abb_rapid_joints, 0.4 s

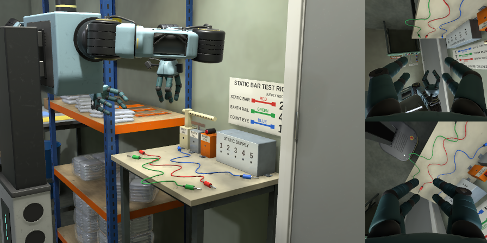R joints 86 28 -83 111 87 -94 51, 398 -30 1121, 4 4 -100, 85 53 5, 26, tips 19 -21 131, 19 21 131, -19 21 131, -19 -21 131. L joints 62 108 -103 136 -21 31 -32, 306 204 1068, 32 -84 -44, 95 28 15, 70, tips 19 43 131, 19 -43 131, -19 -43 131, -19 43 131. Torso joints 833. Base. Camera -395 -1245 1326, 56 80 -20, 82 -57 1
T_ROB_R: MoveAbsJ [86.2,27.6,-82.6,111.2,87.1,-93.8,51.4], vmax, fine, tool0;
T_ROB_R: g_MoveTo 25.7;
T_ROB_R: Set_thumb [18.6,-21.0,131.3];
T_ROB_R: Set_index [18.6,20.9,131.2];
T_ROB_R: Set_middle [-18.6,20.9,131.2];
T_ROB_R: Set_ring [-18.6,-20.9,131.2];
T_ROB_L: MoveAbsJ [61.6,108.1,-103.0,136.0,-21.0,30.5,-31.8], vmax, fine, tool0;
T_ROB_L: g_MoveTo 69.7;
T_ROB_L: Set_thumb [18.6,43.1,131.2];
T_ROB_L: Set_index [18.6,-42.8,131.2];
T_ROB_L: Set_middle [-18.6,-42.8,131.2];
T_ROB_L: Set_ring [-18.6,42.8,131.2];
Set_torso [833.1];
Set_base [0.0,0.0,0.0];

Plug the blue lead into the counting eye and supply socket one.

T_ROB_R: MoveAbsJ [86.3,27.0,-82.7,110.8,87.1,-93.9,51.6], vmax, fine, tool0;
T_ROB_R: g_MoveTo 25.8;
T_ROB_R: Set_thumb [18.6,-21.8,131.2];
T_ROB_R: Set_index [18.6,21.2,131.3];
T_ROB_R: Set_middle [-18.6,21.2,131.3];
T_ROB_R: Set_ring [-18.6,-21.1,131.3];
T_ROB_L: MoveAbsJ [61.8,108.2,-103.2,135.5,-20.6,31.1,-32.2], vmax, fine, tool0;
T_ROB_L: g_MoveTo 70.2;
T_ROB_L: Set_thumb [18.6,42.7,130.6];
T_ROB_L: Set_index [18.6,-43.7,130.6];
T_ROB_L: Set_middle [-18.6,-43.7,130.6];
T_ROB_L: Set_ring [-18.6,43.7,130.6];
Set_base [53.9,-99.4,4.4];
